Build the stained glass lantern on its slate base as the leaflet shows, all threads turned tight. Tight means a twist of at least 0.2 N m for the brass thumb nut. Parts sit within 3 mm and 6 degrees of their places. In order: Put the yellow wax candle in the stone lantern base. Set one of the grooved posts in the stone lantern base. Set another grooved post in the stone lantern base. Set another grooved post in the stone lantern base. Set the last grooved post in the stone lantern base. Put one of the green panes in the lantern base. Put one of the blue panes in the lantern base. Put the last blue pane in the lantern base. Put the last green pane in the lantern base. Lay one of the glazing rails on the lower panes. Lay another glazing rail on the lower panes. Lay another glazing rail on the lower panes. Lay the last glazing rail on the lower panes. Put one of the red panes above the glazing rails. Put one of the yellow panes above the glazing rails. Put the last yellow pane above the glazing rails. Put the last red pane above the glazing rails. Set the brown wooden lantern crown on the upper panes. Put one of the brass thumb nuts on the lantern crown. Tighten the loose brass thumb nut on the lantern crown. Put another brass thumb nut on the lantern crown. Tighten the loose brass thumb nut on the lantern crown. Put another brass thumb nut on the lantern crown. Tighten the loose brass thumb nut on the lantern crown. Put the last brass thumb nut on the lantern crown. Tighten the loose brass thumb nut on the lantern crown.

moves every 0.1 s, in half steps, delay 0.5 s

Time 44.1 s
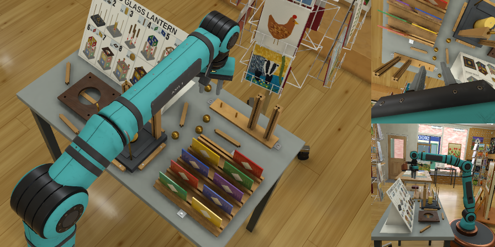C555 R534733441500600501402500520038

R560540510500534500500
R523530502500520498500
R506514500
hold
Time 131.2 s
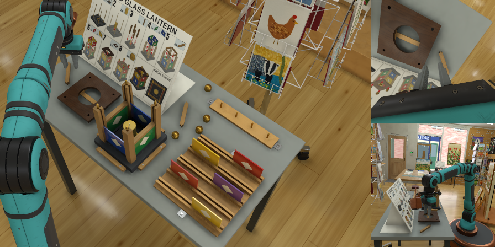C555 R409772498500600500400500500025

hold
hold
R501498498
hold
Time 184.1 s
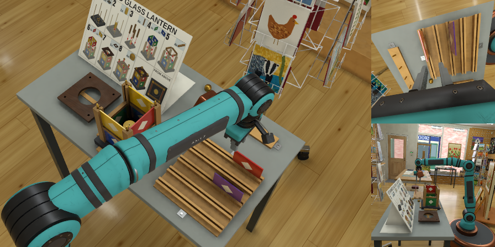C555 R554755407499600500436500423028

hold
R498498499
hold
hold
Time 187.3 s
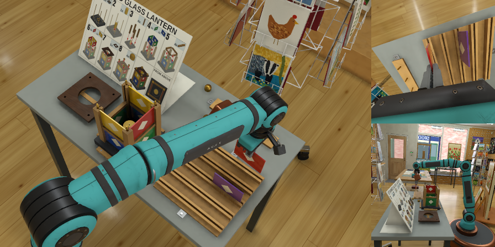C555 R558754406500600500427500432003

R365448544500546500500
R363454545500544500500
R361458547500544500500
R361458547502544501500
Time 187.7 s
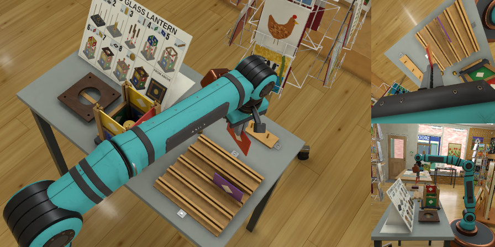C555 R542734412500600500409500459003

R361458547502544501500
R363458547502542501500
R361458547500542502500
R361458547500542502500
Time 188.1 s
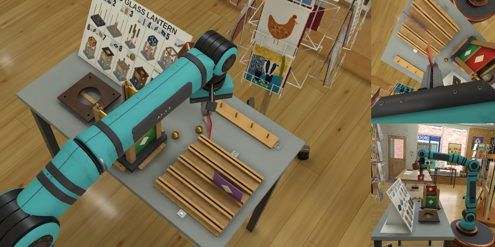C555 R518725420501600499401501487003

R361458547500544502500
R363462547500544502500
R365478546500548502500
R372500542502552500500
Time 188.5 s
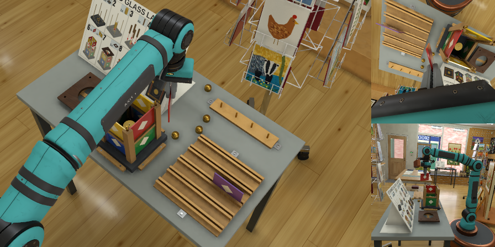C555 R493718429501600500401501515003

R407536532502546500500
R446564516502536501500
R483572504500520502500
R496560499500510502500
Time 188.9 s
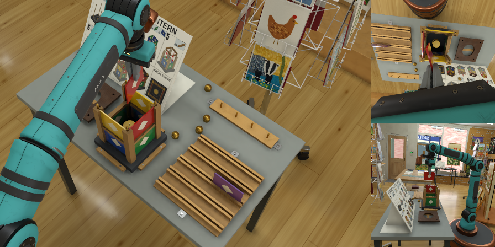C555 R468711438500600499410500543003

R500534498
hold
hold
hold
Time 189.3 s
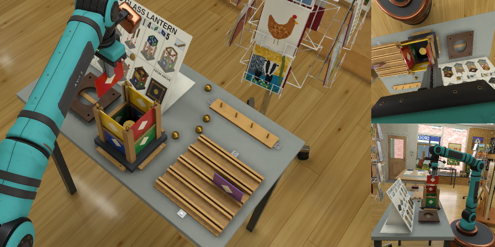C555 R456721442500600500423500563003

hold
hold
R501498498
hold
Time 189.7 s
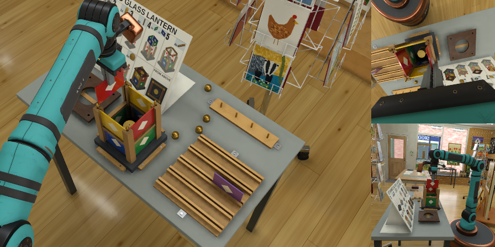C555 R456725442500600500423500564003

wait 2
R501504496
R501510496500498500500
R501512498
R500510498
R500508498
R500508498
hold
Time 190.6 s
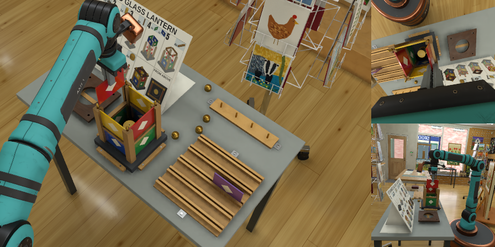C555 R456727442500600500423500564003

hold
hold
R499514496
R499532496
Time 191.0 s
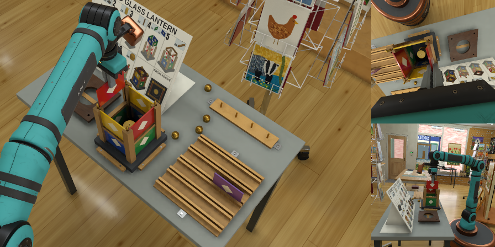C555 R456729442500600500423500564003

R499558496
R501572498
R501568498
R500552498
R500532498502500500500
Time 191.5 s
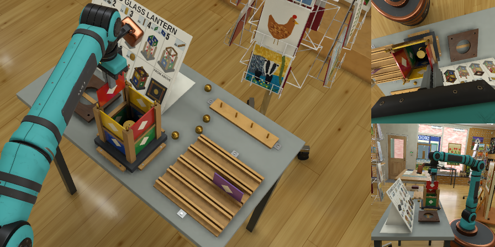C555 R456731442500600500423500564003

R499522496
R500512498
hold
R500500498
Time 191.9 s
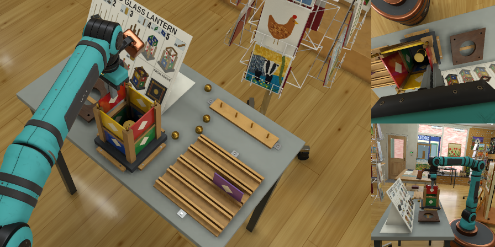C555 R456743442500600500423500564003

hold
hold
R500500498500500500513
hold
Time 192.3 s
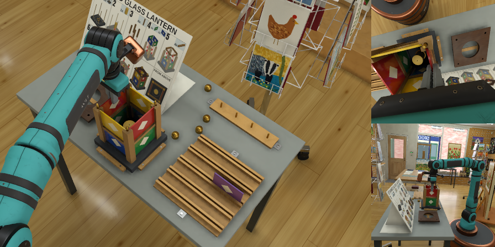C555 R456747442500600500423500564003

hold
hold
hold
hold
hold
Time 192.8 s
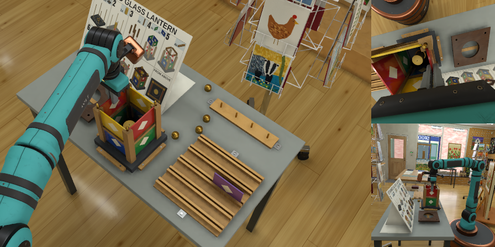C555 R456747442500600500423500564016

R501476498500500500538
R500448498
R493412506
R484402518
R466454546
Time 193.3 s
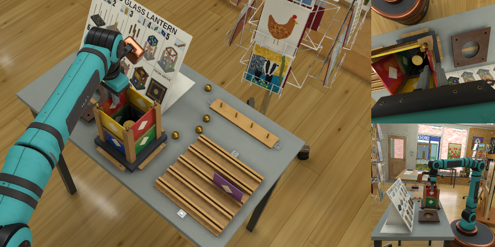C555 R456747442500600500423500564016

R451528570
R444590580
R446614573
R453626559
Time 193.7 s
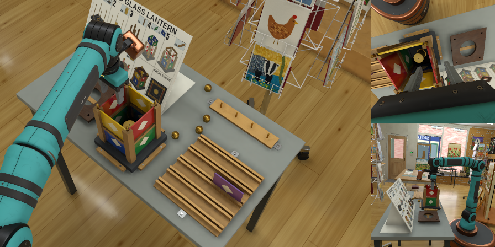C555 R455737443500600500423500564054

R461634549
R472638536
R482634525
R490610511
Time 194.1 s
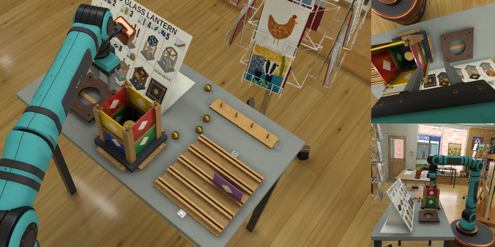C555 R447742455500600500423500564054

R495580503
R498542499
R500516498
hold
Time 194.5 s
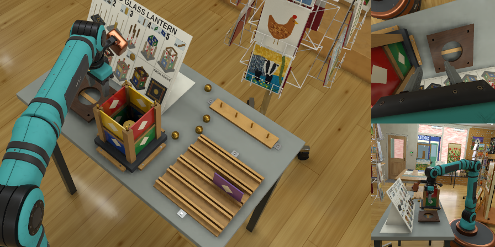C555 R440767464500600500423500563054

hold
R501508498
R501520498
R501526498
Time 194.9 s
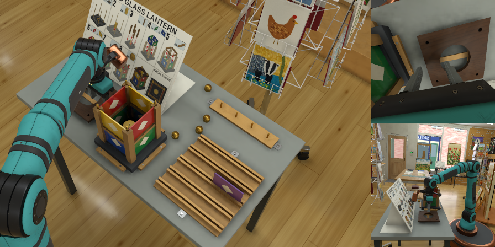C555 R439781465500600500423500564054

R501522498
R501512498
hold
hold
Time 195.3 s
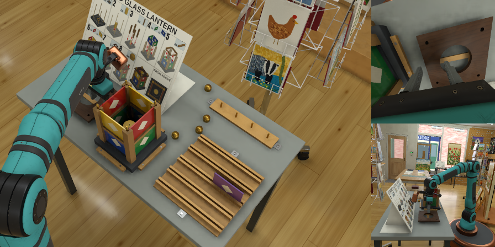C555 R439783465500600500423500564054

R500498498500500500460
R500498498500500500460
R500498498500500500460
R500498498500500500490
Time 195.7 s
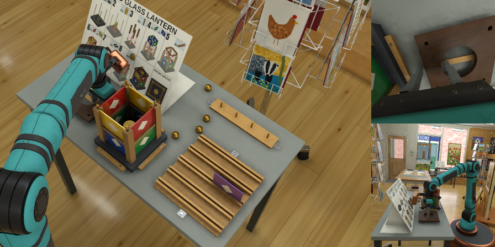C555 R440786465500600500423500564054

R501498498500500500490
R501498498500500500490
hold
hold
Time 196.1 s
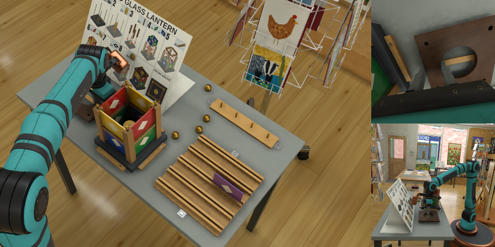C555 R440786465500600500423500563038

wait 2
R500476498
R500450498
R501408496
R502380493
R509360487
R516354482
R528356470
R537364458
R551376442
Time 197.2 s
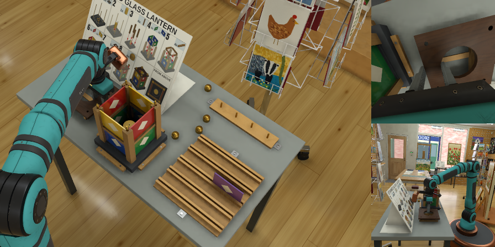C555 R440776465500600500423500564038

R564390426
R578412415
R587432404
R594454396
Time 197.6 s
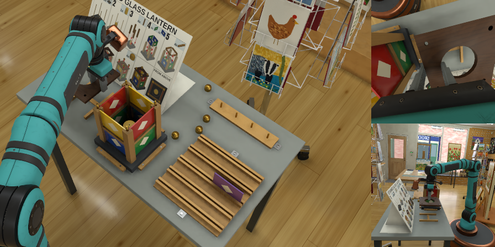C555 R443751462500600500423500564038

R597472393
R595492394
R589510402
R563530431
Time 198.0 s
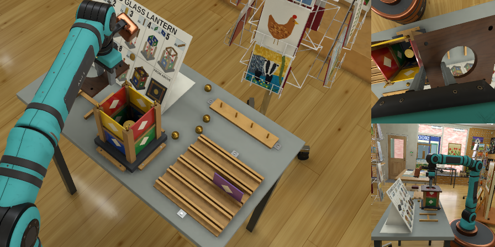C555 R455732449500600500423500564038

R534542463
R509536487
hold
hold
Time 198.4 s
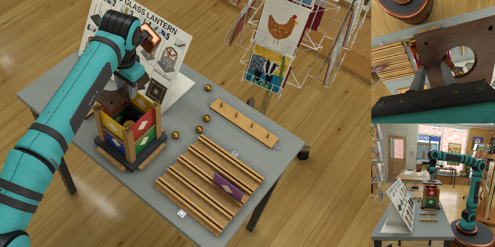C555 R472727430499600500423499564038

hold
hold
R500504500
R502508500
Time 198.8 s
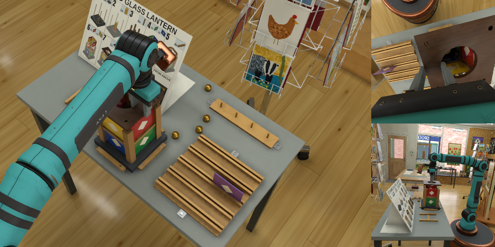C555 R479734423500600500423500564038

R501512498
R500510498
R498508499
R498508499
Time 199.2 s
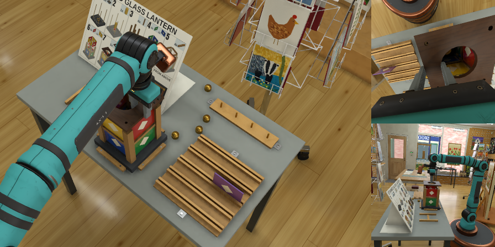C555 R479734423500600500423500564038

R500504498
hold
hold
hold
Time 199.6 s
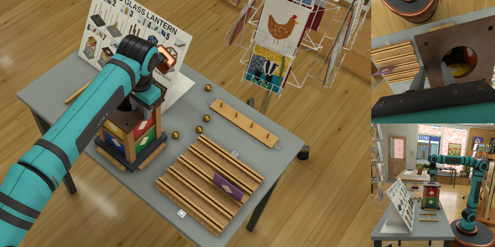C555 R479737423500600500423500564038

R500506498
R500514498
R500518498
R500516498
R500510498
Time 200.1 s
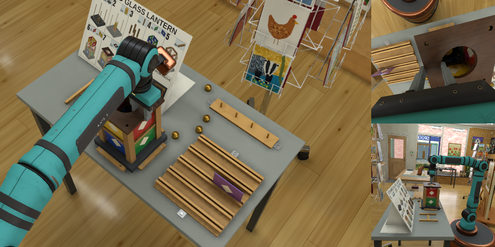C555 R479738423500600500423500564038

hold
hold
R498500499
R498494499
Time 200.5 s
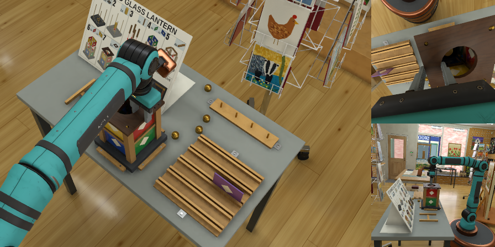C555 R479740423500600500423500564038

hold
hold
R500496498
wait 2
R500498498504502499500
R500498498505502497500
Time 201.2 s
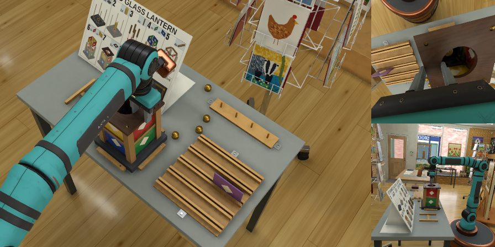C555 R479740423500600500423500564038

R500500498507502496500
R500502498505500497500
R500504498503500497500
R500504498
R498502499
hold
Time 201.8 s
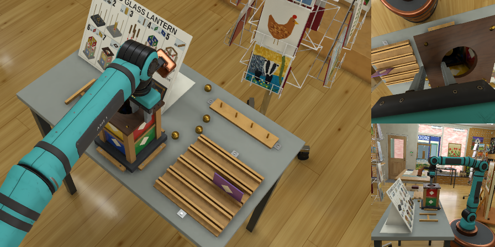C555 R479740423501600502423500564038

R500500498
hold
hold
R500500498500500500513
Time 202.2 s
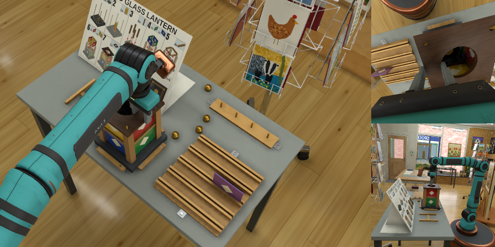C555 R479741423503600504423500564038

hold
hold
hold
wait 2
R498478499
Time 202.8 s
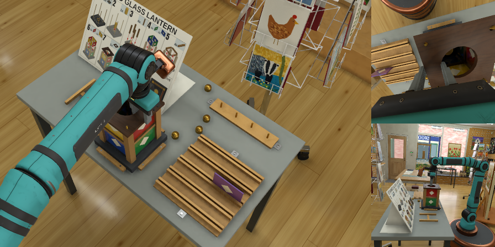C555 R479741423503600503423500564051

R500454498500496500500
R507420502500476500500
R519402510500452500500
R549420531498428500500
R579458550498416500488
R601506567499416502500
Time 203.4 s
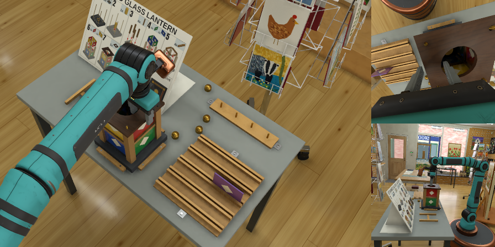C555 R479738423503600503423500564051

R610532569499422502500
R609550565498424500500
R605558565498424499500
R600570562500422498500
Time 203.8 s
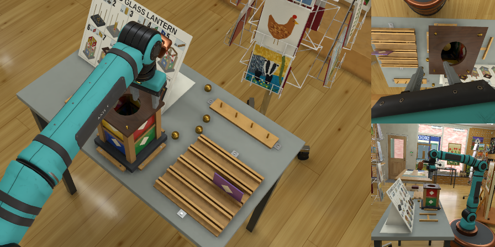C555 R486724428502600504405501530045

R593580559500420498500
R585594551500418498500
R573604546500416498500
R561616536500416498500
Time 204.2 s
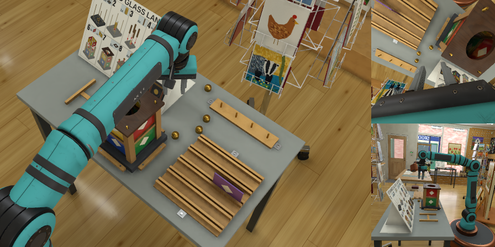C555 R506732441499600503402499480039

R549622529500418498500
R534626520499422496500
R522620513499428496500
R512600505500442498500
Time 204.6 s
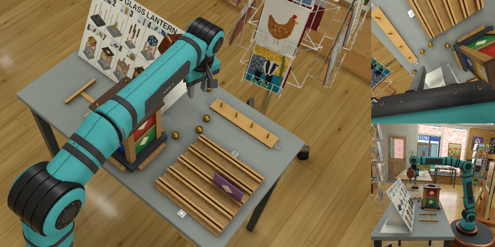C555 R522749451499600501425500434039

R504572501500460500500
R500538500500480500500
hold
R498500499500498500500
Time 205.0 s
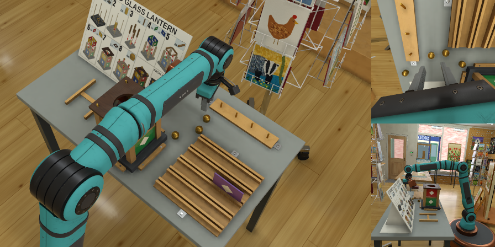C555 R530772455500600500466500406039

hold
hold
R500514498
R498532499
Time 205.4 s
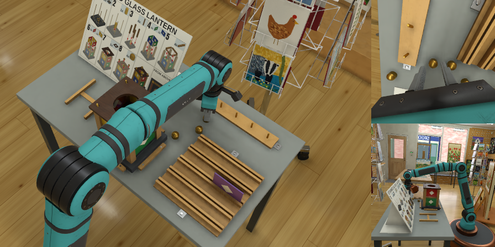C555 R531782456500600500484500401039

R498542499
R498534500
R498518499
hold
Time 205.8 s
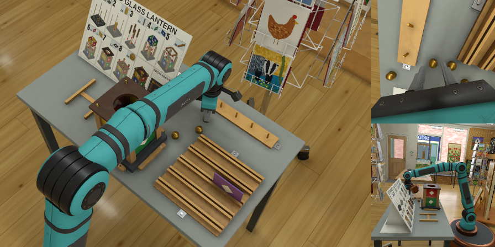C555 R531783456500600500485500401039

hold
hold
R500498498500502500462
hold
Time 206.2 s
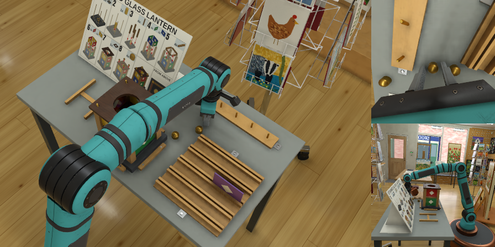C555 R530789456500600500485500401039

hold
hold
hold
hold
R500476500
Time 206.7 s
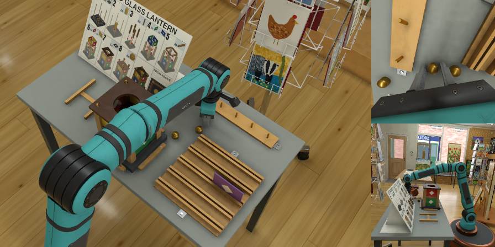C555 R530790456500600500484500401025

R500450498
R495410497502496500500
R488384493500494500500
R476364487500488500500
R465362482500484500500
R450366473500478500500
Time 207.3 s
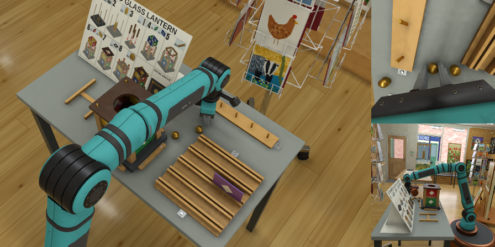C555 R531786456500600500484500401025

R438372466500472500500
R423384457500464500500
R410394452500458500500
R398408447500452500500
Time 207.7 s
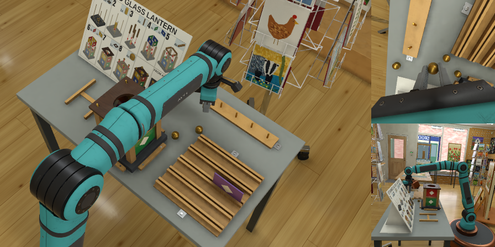C555 R527764454500600500490500400025

R391420445500448500500
R386438442500444500500
R391456443498444500500
R419492456498454500500
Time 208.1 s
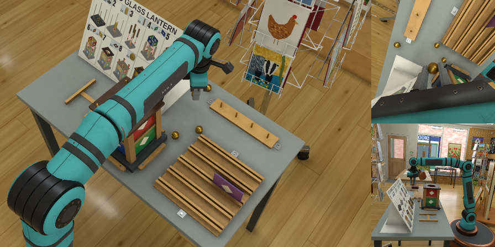C555 R514742447500600500512500401025

R457522476498468500500
R485530491500482502500
hold
R497502497500498500500
